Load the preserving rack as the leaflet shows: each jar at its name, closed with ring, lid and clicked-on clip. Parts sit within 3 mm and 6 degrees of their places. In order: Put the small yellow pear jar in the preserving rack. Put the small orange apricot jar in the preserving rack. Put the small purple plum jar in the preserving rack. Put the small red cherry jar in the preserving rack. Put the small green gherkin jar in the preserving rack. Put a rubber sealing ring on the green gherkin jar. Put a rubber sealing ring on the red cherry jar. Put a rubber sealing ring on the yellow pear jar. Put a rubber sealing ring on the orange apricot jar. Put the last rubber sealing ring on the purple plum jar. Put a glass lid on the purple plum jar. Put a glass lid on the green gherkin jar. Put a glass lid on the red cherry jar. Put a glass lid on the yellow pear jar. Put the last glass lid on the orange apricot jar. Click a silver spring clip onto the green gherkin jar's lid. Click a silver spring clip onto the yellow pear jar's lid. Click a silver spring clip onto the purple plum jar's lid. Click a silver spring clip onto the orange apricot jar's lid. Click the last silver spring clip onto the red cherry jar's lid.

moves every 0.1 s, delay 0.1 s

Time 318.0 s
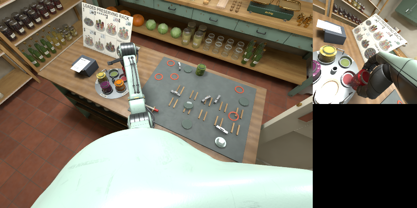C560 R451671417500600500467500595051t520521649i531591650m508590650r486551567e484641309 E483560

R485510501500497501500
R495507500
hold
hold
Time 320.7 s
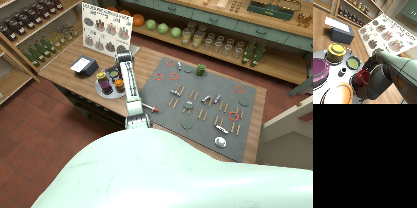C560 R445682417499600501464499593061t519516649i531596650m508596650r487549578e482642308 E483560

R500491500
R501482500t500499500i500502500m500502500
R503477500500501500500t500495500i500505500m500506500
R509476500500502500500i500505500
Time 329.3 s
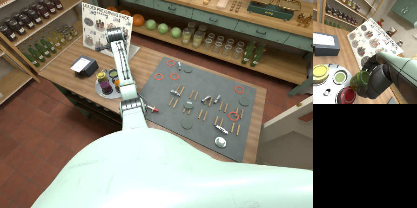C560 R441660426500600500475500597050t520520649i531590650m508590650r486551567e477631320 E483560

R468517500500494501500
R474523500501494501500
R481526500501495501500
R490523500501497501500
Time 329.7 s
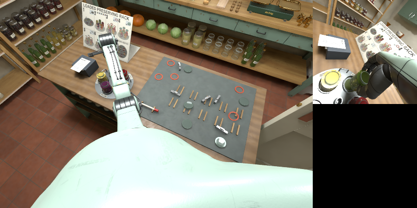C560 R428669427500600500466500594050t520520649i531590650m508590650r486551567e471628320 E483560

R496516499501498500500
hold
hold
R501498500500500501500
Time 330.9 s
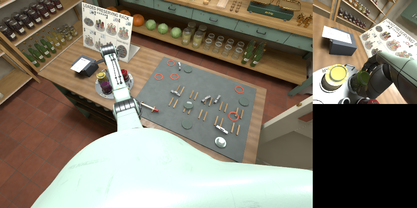C560 R426681427500600502464498593051t519520649i531590650m508590650r486551567e471630318 E483560

hold
Rt500499500i500501500m500501500
Ri500501500m500501500
Rt500497500i500503500m500503500
Rt500496500i500504500m500505500
Rt500497500r500499502
Rt500499500r500498506
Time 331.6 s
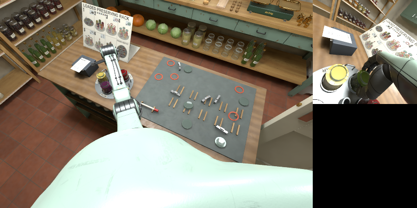C560 R426681426500600502464498593059t519516649i531594650m508594650r486551567e471631318 E483560

Rt500501500r500499506
Rr500499507
Ri499500500r500499506
Rr500499505
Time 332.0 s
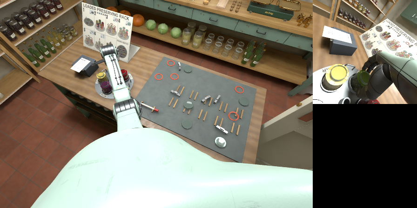C560 R426681426500600502464498593061t519516649i531596650m508597650r487550574e471631318 E483560

Rr500499503
R500499500r500500502
R500491500
R500483500
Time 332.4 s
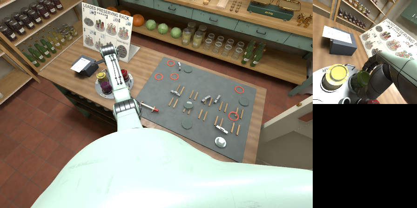C560 R426681426500600502464498593061t519516649i530596650m508597650r487548579e471631318 E483560

R500480501
R500483500
R500489500
hold
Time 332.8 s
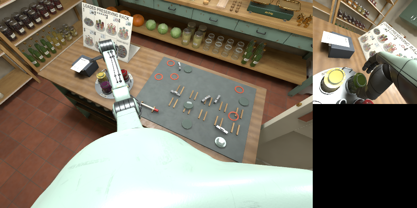C560 R426673427500600503464498593061t519516649i530596650m508597650r487549580e471630319 E483560

hold
hold
Rt500499500i500502500m500499499
Rt500493501i498509501m499487494
Rt500483501i494519501m498468477
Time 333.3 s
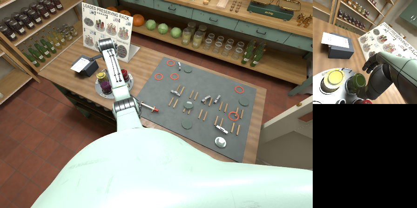C560 R426672427500600502464498593061t519516649i530596650m508597650r487549580e471629319 E483560

Rt500476499i493523499m499461455
Rt501478498i493520497m501472450
Rt500487498i494511498m501488465
Rm501497485
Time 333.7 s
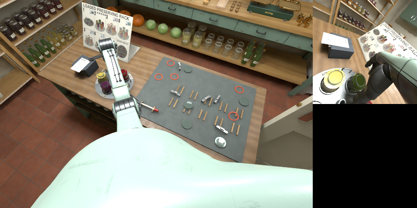C560 R426672427500600502464498593076t519493649i523621650m507555606r487549580e471629319 E483560

Rm500499495
hold
R504497499500501500500t500503501i500497501
R512493498500503500500t500506501i500494501
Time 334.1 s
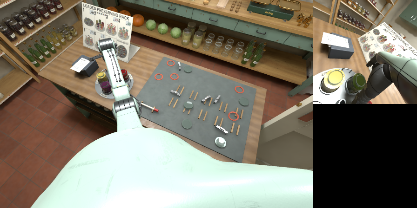C560 R426672427500600502464498593082t519487648i519624649m508552590r487549580e471629319 E483560

R524492495500505500500t500509501i500491501
R537495492500506500500t500511500i500491500
R547498491499508500500t500511500i500494499
R551500490499509500500t500511500i500497498
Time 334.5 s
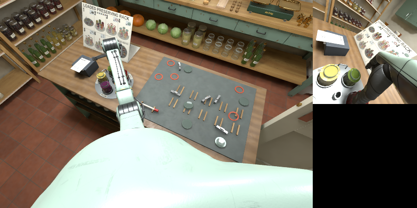C560 R436669425500600503470497595067t520497649i520613652m508552590r487549580e475634316 E483560

R553502490500509500500t500510500i500496499
R553503490499509500500t500510496i500493500
R553502490499509500500t500510489i500491496
R553503490499509499500t501510484i500489490
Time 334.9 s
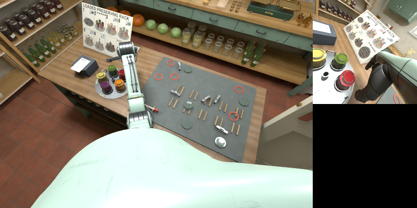C560 R458670420500600503483497599050t520510648i520606650m508552590r487549580e484641310 E483560

R553504490499509499500i501490485
R553504490500509499500t502506490i502491485
R552503490500509500500t501507495i502491490
R552504489499509500500t501510497i502491496
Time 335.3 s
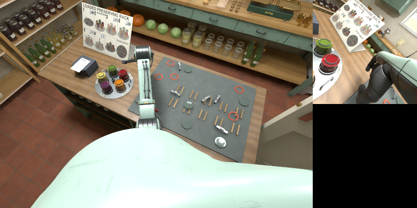C560 R482671416500600503497497600032t521521632i521591635m508552590r487549580e493646304 E483560

R552504490499509499500t500510499i501490499
R552505490500509499500i501490500
R552505490500509499500i500495500
R551505489499509500500t501503500i501496500
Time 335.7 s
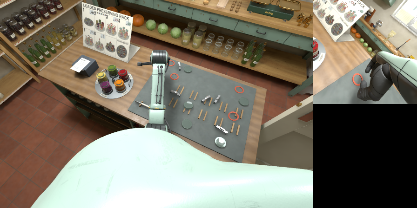C560 R505673411500600502510498599015t522532629i523579631m508552590r487549580e500649300 E483560

R551504490500509500500t501500500
R552504490500509499500t501498499i501495499m500500498r500500499
R552505490500509499500t500499500i500499500m500500499r500499500
R551505490500509500500t500503500r500499500
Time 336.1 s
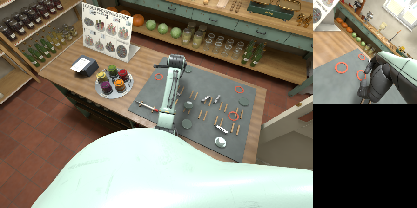C560 R527675406500600502524498597011t523534629i524575631m508552590r487549580e507650297 E483560

R551505490500509500500t500502499i500499499r500500501
R552504490500509499500t500505498i501495498m500500498r500501498
R552504489499509499500t500502500i500501500m500500501r500501500
R551504490500509499500t500502500i500499500m500500501
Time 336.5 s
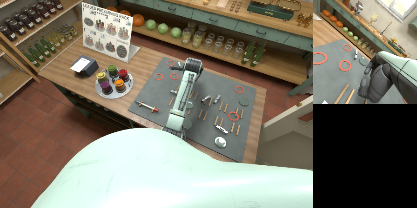C560 R550677402500600502537498593008t523536628i524573630m508552588r487548579e515650295 E483560

R551504490500509499500t499500501i499503501
R552504489500509499500
R552503490500509500500
R552503490500509500500
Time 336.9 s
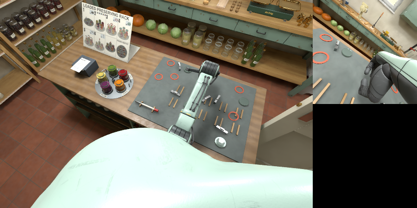C560 R573679397501600501549499587007t522538629i524574630m508552589r487549580e523647296 E483560

R551503490500509499500
R551502490500509499500
R551502490500509499500
R552502489500509499500
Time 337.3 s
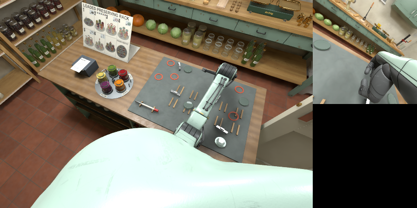C560 R596680393500600501560499580007t522537629i524575630m508552589r487549580e532643297 E483560

R552501489500509499500
R552500490501509499500
R549501491501508499500
R543502491500508499500
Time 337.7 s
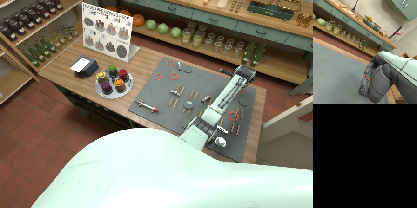C560 R616681389500600501569499572007t522537629i524575630m508552589r487549580e543635300 E483560

R532505494500506499500
R519510497500504499500
R509510499
R503505499500501499500
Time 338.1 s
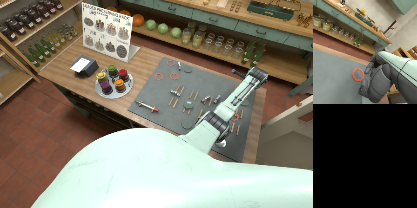C560 R634684385500600501577499564007t522537629i524575630m508552589r487549580e552628302 E483560

R500500500
hold
hold
hold
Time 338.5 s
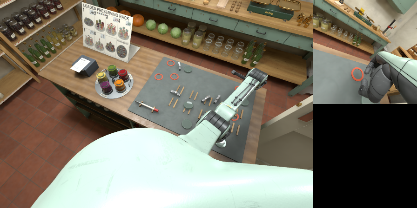C560 R635685385501600501577499564007t522537629i524575630m508552589r487549580e552628302 E483560

R498508503t500502500i500499500
R496517505t500503499i500498499
R495522506t500501500i500499500
R496523506501500499500t500502499i500498499
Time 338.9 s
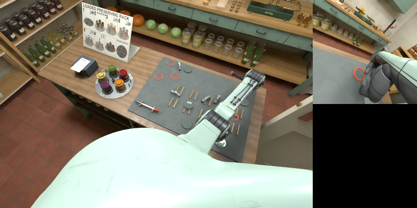C560 R634689386501600500577499564005t522539628i524574630m508552589r487549580e552627303 E483560

R497519503t501504499i501496499m500500497r500500497
R499512501t501506497i501494497m500500496r500500496
R500505500t500498501i500501501m500500501r500500501
hold
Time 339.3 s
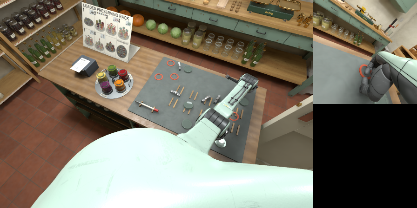C560 R633697387501600501577498564000t523543627i525570629m508552587r487549577e552626304 E483560

Ri499505503
Ri499504502
hold
Rt500498501
R499501499t500501501i500500501
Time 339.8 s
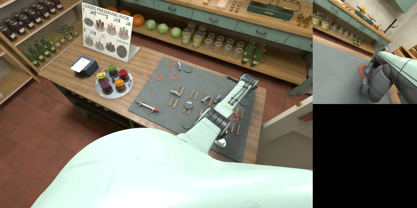C560 R633697388502600502577498564004t522540628i524573630m508552589r487549580e552626304 E483560

Rt500505501i500496501
Rt500505500
Rt500504500i500495500
Rt500503500i501495500
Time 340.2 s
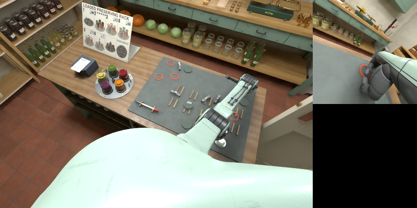C560 R633696388502600502577498564000t522544629i524570631m508552589r487549580e552627304 E483560

Rt500503500i501495500
Rt500503500i501495500
R500501500t500500499i500499500
Rt500501499i500498499m500500499r500500499
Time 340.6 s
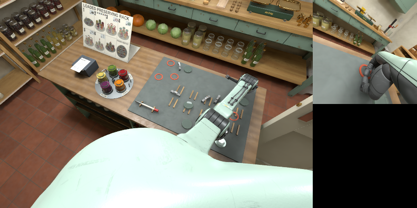C560 R633696388502600502577498564000t522545629i525566631m508552589r487549580e552627304 E483560

Rt500503498i500497498m500500496r500500496
hold
Rt501504498m500500496r500500496
Rm500500496r500500497
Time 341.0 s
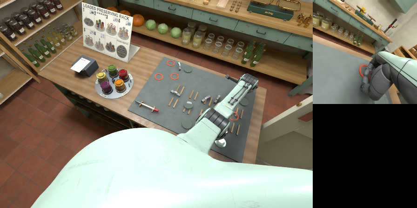C560 R633696388502600501577498564000t522545629i525565630m508552586r487549576e552626304 E483560

Rm500500496r500500497
Rm500500496r500500497
Rm500500496r500501497
R499495499
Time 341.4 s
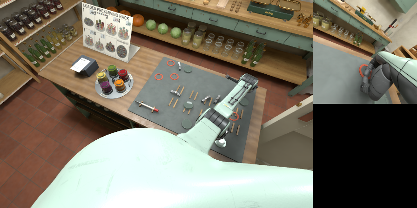C560 R633696388502600501577498564000t522545629i525566630m508552581r487549572e552626304 E483560

R496490500m500501498r500501498
R487487503500497500500t501503499
R474489505499495500500i500498499m500500501r500500501
R460494506498493501500m500500503
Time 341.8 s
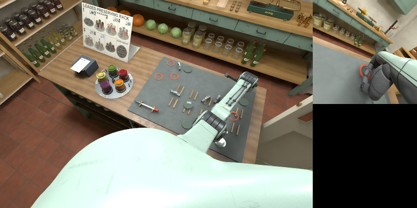C560 R628693388502600501575498566000t522545629i525566630m508553578r487550570e549629302 E483560

R451497508498491501500
R447498510499491501500r500500501
R446497510499491501500
R447496509498490501500t501504498i501497499m500500499r500500499
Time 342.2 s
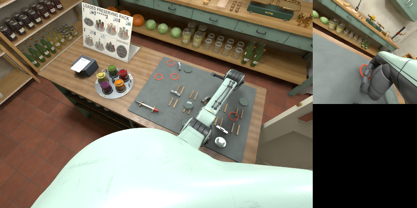C560 R607691392501600499567500575000t522545629i525566630m508553581r487550572e538639299 E483560

R447496509498490501500m500500498
R447495509499491501500i501496498r500501498
R446494509499491501500m500500498
R447493510498490501500r500501499
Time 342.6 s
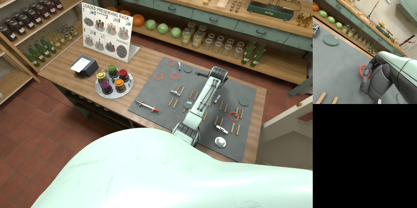C560 R584689395501600498555501583000t522545629i525566631m508553579r487551570e527645297 E483560

R447493510498490501500
R447492510499491501500
R447492509498491502500
R447491509498490502500
